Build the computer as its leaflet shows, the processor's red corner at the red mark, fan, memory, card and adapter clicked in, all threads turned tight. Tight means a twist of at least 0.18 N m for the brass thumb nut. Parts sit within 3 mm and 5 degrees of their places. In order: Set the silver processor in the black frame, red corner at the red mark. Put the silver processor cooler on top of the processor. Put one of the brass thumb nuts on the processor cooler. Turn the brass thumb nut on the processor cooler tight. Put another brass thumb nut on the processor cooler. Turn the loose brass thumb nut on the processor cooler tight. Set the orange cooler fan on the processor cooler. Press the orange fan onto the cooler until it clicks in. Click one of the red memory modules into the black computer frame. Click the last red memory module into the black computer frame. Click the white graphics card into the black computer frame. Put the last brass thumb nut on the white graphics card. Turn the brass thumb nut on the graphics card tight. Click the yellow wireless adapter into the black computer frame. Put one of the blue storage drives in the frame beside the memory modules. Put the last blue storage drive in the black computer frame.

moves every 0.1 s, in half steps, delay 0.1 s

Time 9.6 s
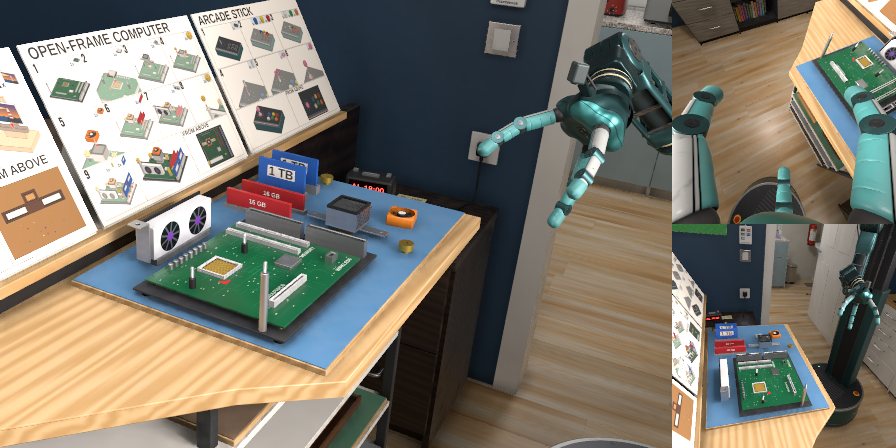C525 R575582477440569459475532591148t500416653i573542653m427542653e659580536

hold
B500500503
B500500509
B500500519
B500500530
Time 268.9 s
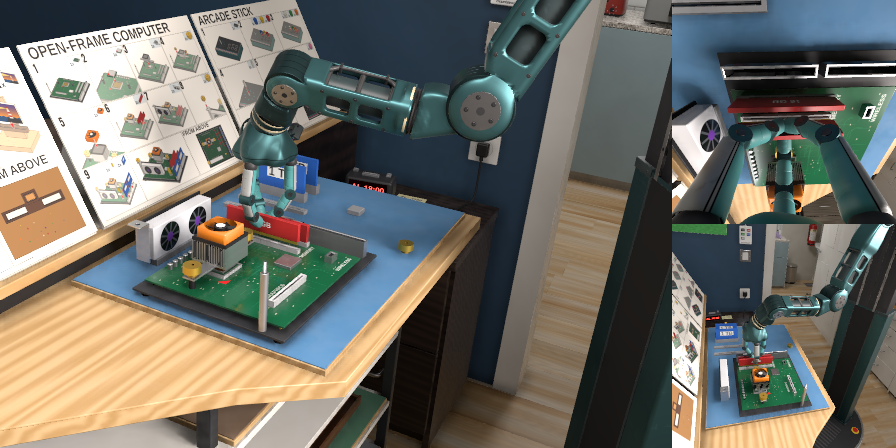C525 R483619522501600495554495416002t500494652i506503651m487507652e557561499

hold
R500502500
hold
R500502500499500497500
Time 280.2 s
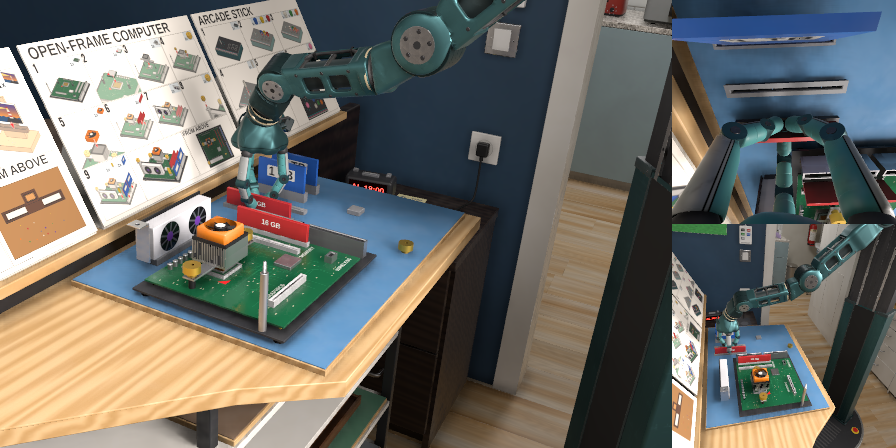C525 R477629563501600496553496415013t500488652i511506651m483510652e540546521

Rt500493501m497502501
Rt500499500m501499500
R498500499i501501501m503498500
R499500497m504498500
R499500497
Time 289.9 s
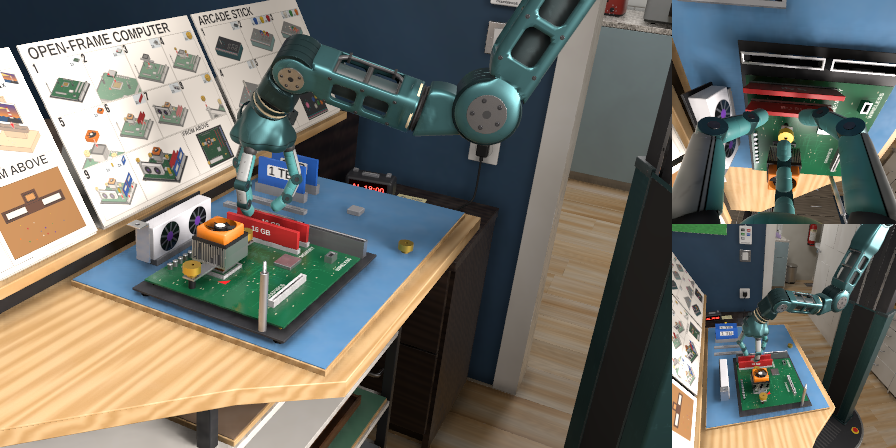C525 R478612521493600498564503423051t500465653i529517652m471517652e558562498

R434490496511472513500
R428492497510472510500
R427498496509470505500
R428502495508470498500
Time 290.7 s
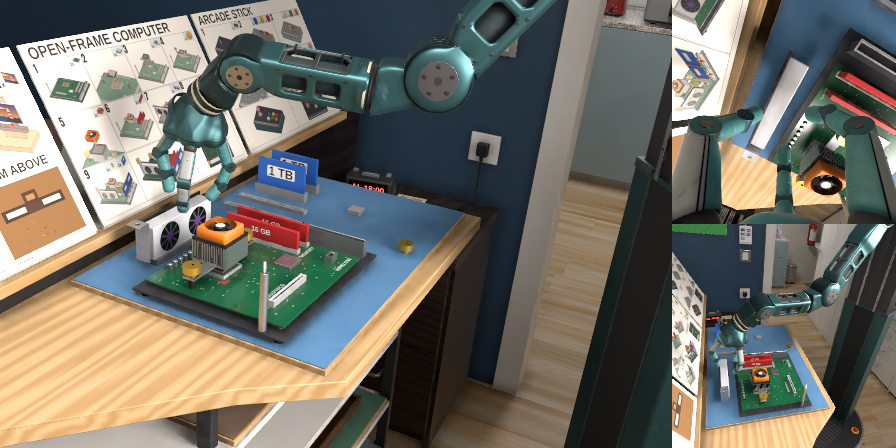C525 R452611520488599505587513452058t500463653i532519652m468519652e540552499

R493506501501494498500
R497504501
R498502499
hold
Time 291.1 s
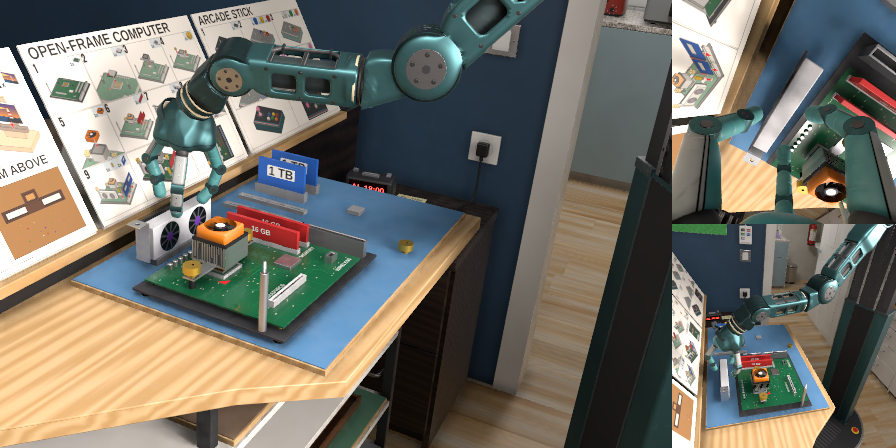C525 R450613520489599505589512457058t500463653i532519652m468519652e537549500

hold
hold
R502512501
R502522501
R500528500
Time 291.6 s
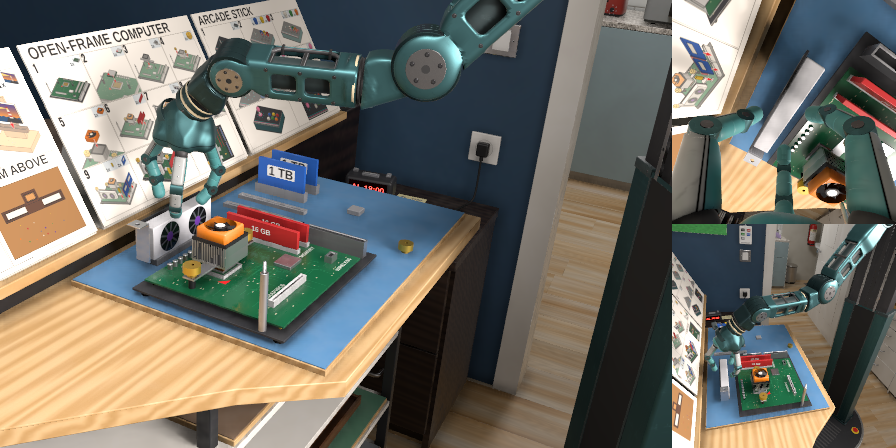C525 R450614520489599505589512457058t500463653i532519652m468519652e537549500

R498530499
R500526500
R500518500
R500510500
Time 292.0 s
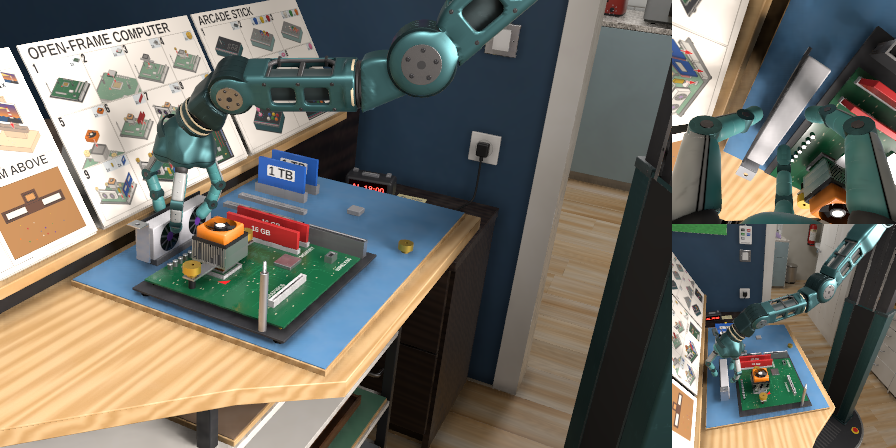C525 R450620520489599505589512457058t500463653i532519652m468519652e535548500

hold
hold
hold
Rt500506500i495497500m505497500
Rt500511500i490494500m509495500
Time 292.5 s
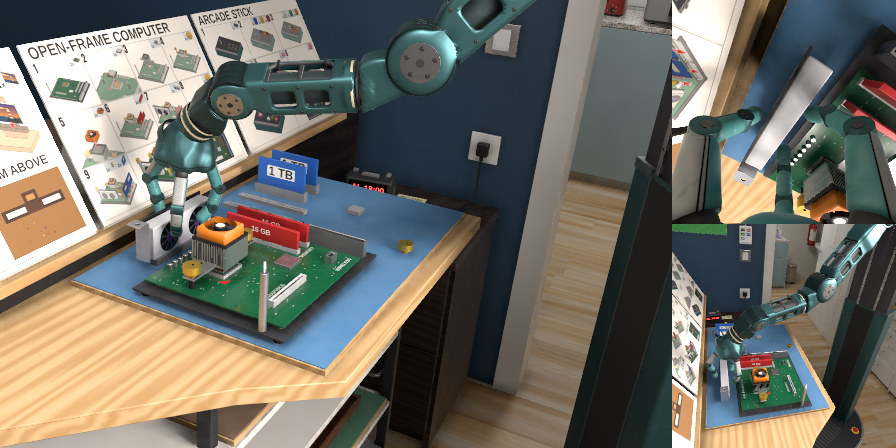C525 R450621520489599505589512457058t500463653i532519652m468519652e535548500

Rt500511500i490494500m510494500
Rt500507498i492495497m508495497
Rt500513494i484491492m516491492
Rt500522489i474485484m526485484
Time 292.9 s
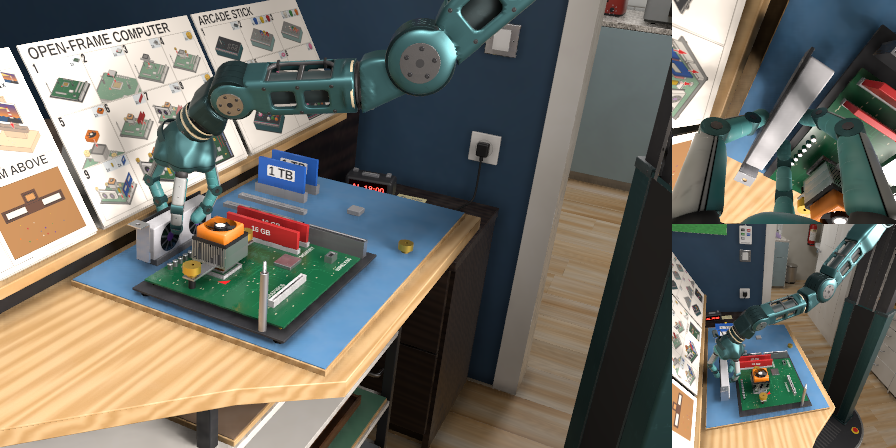C525 R450621520489599505589512457039t500471653i524514652m476514652e535548500

Rt500525488i474485484m526485484
Rt500529487i475485484m525486485
hold
Ri479488486
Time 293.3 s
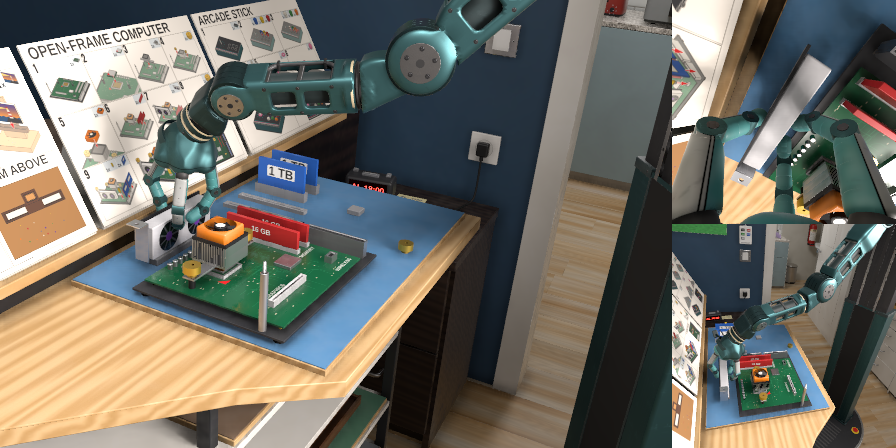C525 R450621519489599505589512456027t500469652i515509648m485509648e535548500

Rt500531486
hold
hold
R499496502
hold
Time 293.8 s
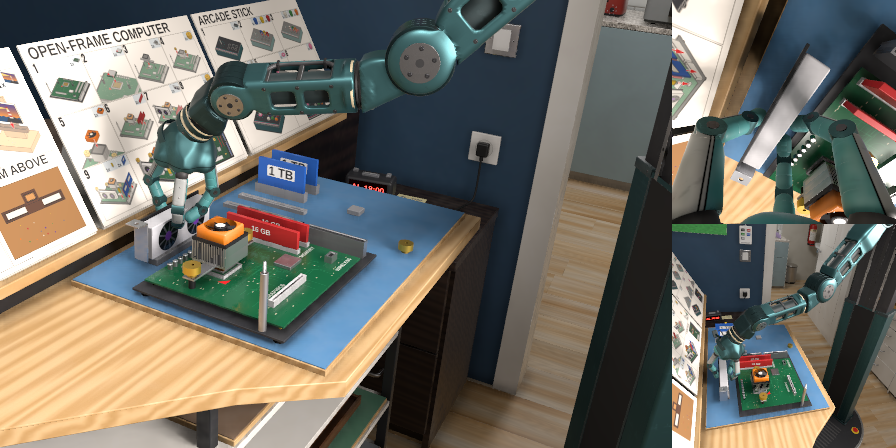C525 R450621520489599505589512456026t500468653i514508648m486508648e535548500

hold
hold
R500486500t500530486i481489487m519489487
R501472498
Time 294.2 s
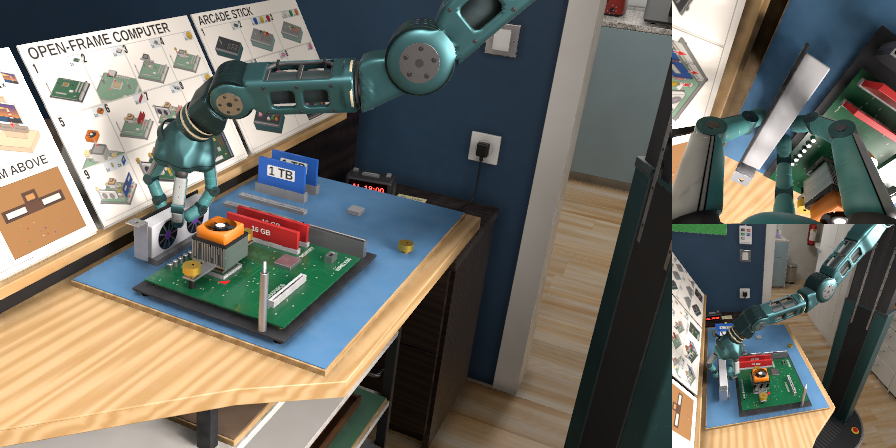C525 R450621520489599505589512456025t500468653i513508648m486508648e535548500

R509456491501500507500
R520446484503500515500
R537442470505500523500
R550440459506500531500
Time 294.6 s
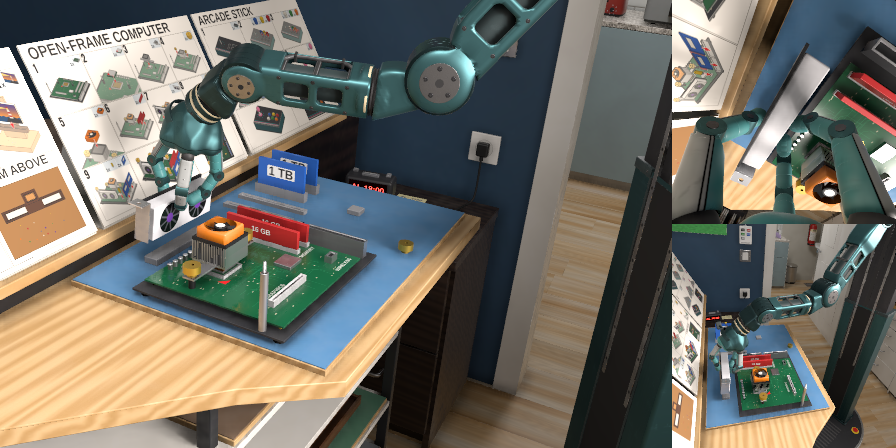C525 R452611518482598507588519457025t500468653i513508648m487508648e542553499

R561442451505502532500
R565446449502502530500
R568454446499500522500
R573462446498500512500
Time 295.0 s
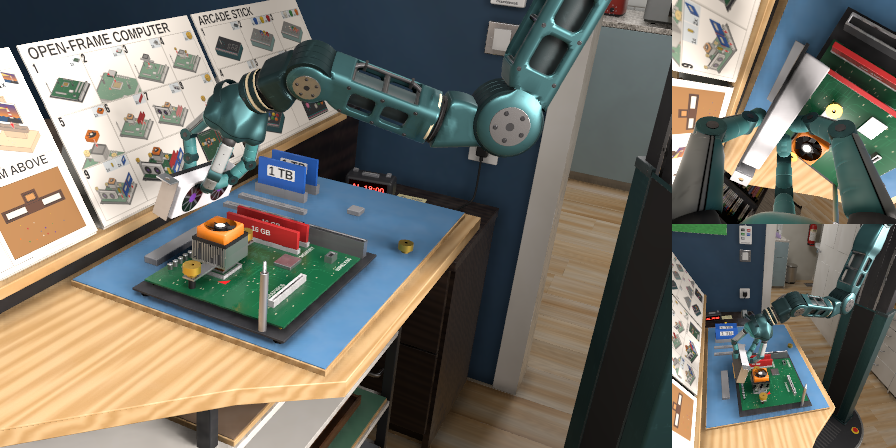C525 R466599506459591509581541457025t500468653i513508648m487508648e569566493

R578472445497498501500
R578484445496498491500
R578500445495498484500t500530487i482489488m518489488
R578514445495498479500
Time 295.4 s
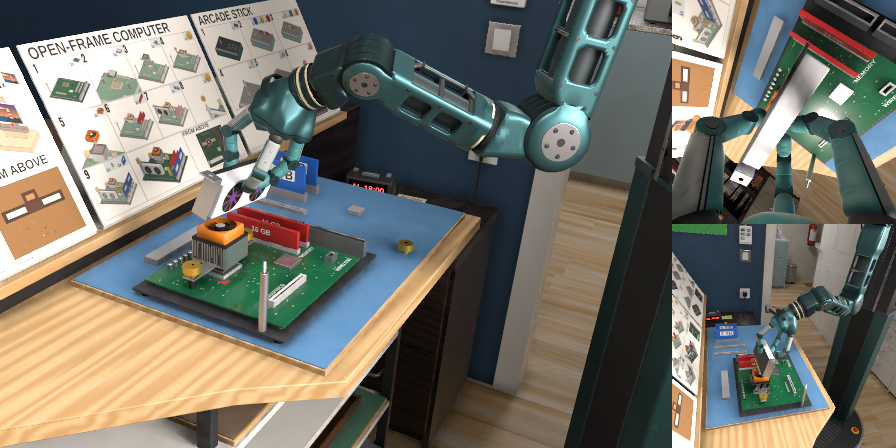C525 R481595496461592507582538456025t500468653i513508648m487508648e580568492

R573532446498498474500
R564544451500500470500
R549548456499500472500i483490488m516490488
R534544464499500477500
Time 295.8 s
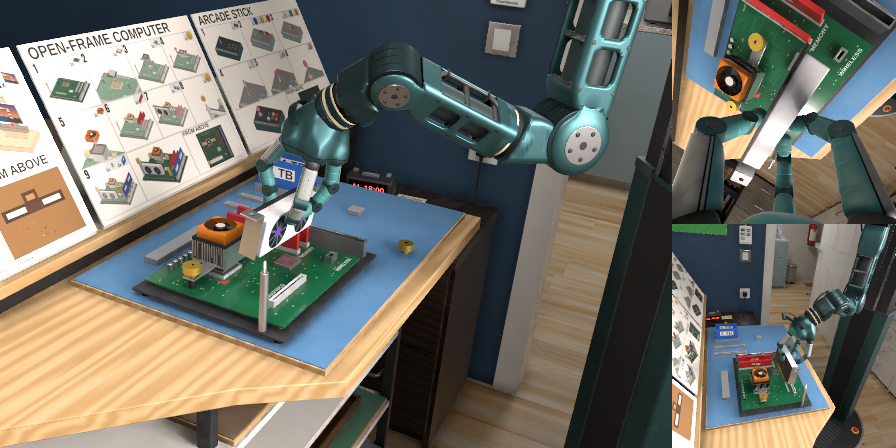C525 R496602485479598506587522457025t500468653i513507648m487508648e585568491

R519534474500500484500t500529488i484490489m515490489
R510524482500502491500
R503514490500502496500
R500506496
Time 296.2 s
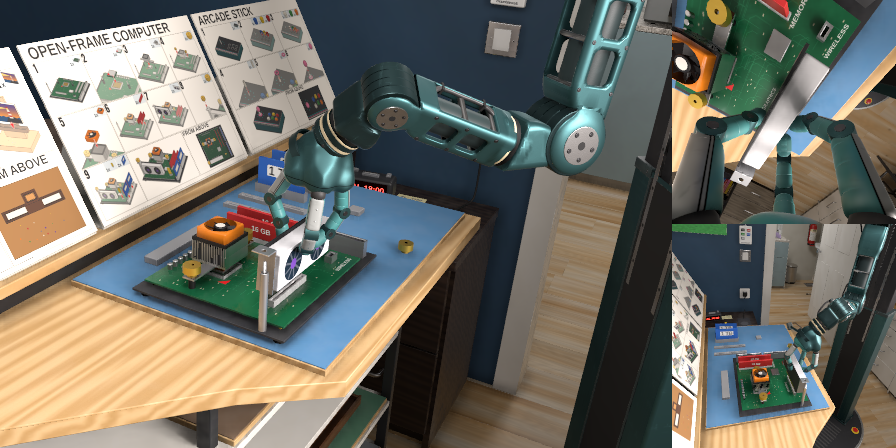C525 R501610479489599506589512456025t500468653i513507648m487508648e583568490

Rt500528488i485490489m515490490
Ri485490489m514491490
Ri485490489m514491490
Ri485490489m514490490
R500498500498500499500i485490489m514490490
R502500496497500496500i485490489m514490490
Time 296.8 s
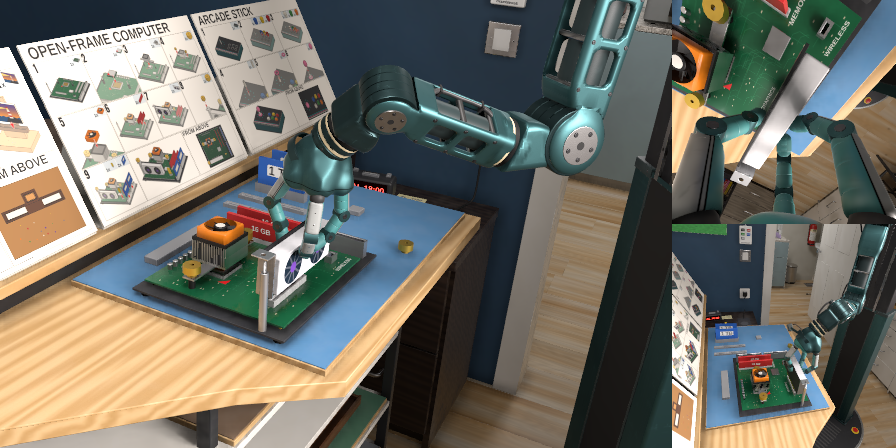C525 R500610479490599505589512456025t500468653i513507648m487508648e583568490

R505502496498500495500i485490489m514490490
R505502496i485490489m514490490
R504502497i485490489m514490490
R501506498i485490489m514490490
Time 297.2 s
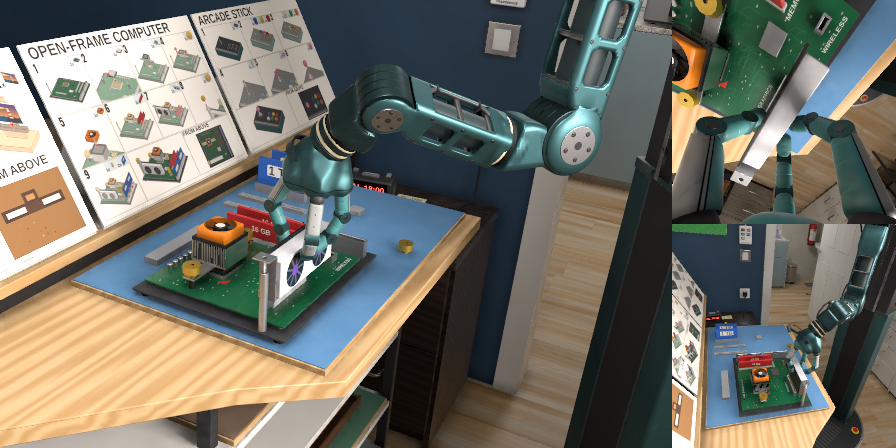C525 R501611478492600504589509456025t500468653i513507648m487508648e582568490

R500510500i485490489m514490490
R500508500i485490489m514490490
Ri485490489m514490490
Ri485490489m514490490
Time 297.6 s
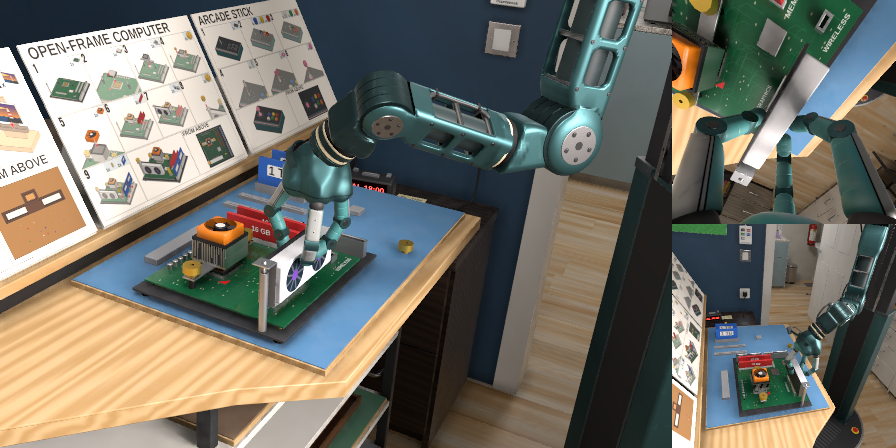C525 R501612478492600505589509456025t500468653i513507648m487508648e582568490

R502498501i486490489m514490490
Ri486490489m514490490
Ri486489489m514490490
R502500501500502500500i485489489m514489490
Ri485489489m514489490
R500502500i485489489m514489490
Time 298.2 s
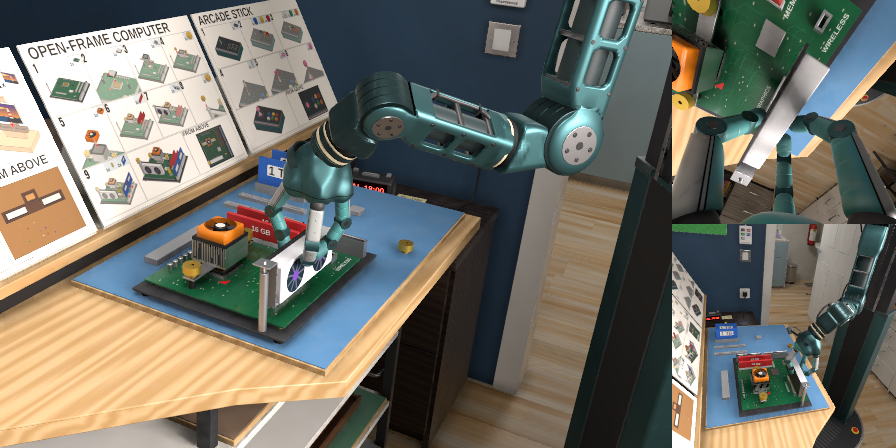C525 R501613479492600505589509455025t500468653i513507648m487508648e583568490

R500504500i485489489m514489490
R500506500i485489489m514489490
R500508500i485489489m514489490
R499512502i485489489m514489490
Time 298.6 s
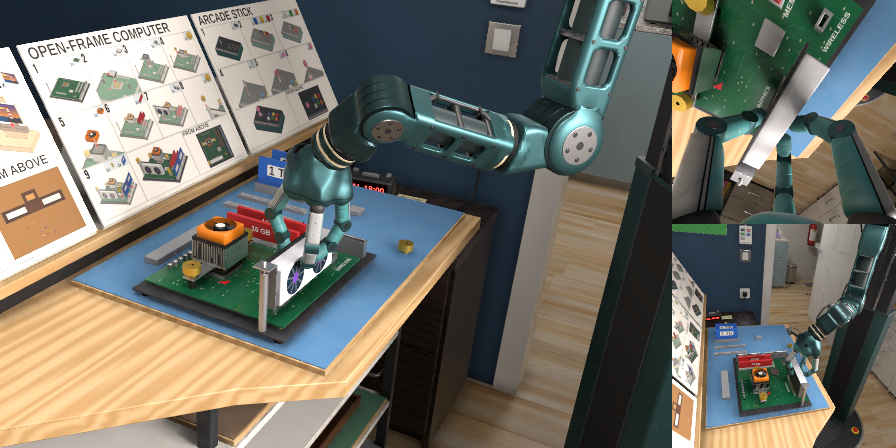C525 R501614478492600505589509455025t500468653i513507648m487508648e583568490

R499516502i486489490m514489490
R499522502t500529488i485489490m514489490
R497524501i485488489m515489490
R496526503i485488489m515488490
